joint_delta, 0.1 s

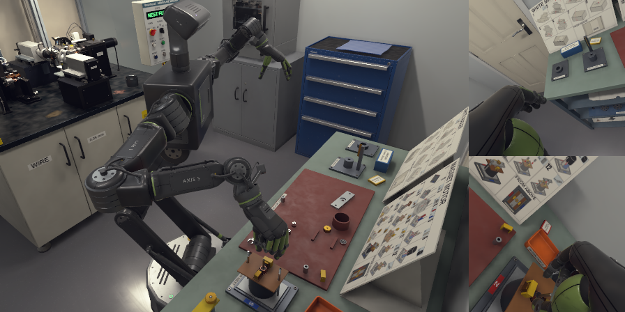R joints 117 103 -116 122 52 -74 45, 366 -507 134, -7 -16 -98, 92 -40 0, 20, tips 15 23 125, 15 71 125, 6 44 74, -10 40 66, -21 39 59. L joints 80 82 -38 137 90 -98 52, 333 302 306, 0 0 -100, -100 0 0, 96, tips 15 12 123, 21 -106 124, 4 -106 125, -13 -107 122, -28 -104 102. Torso joints 437. Base. Camera 376 -1083 775, -13 84 -53, 99 15 -1

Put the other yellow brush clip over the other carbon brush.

R503489507497506485511499t500500500i500500500m500500500l500500500 Lt500500500 B500500500
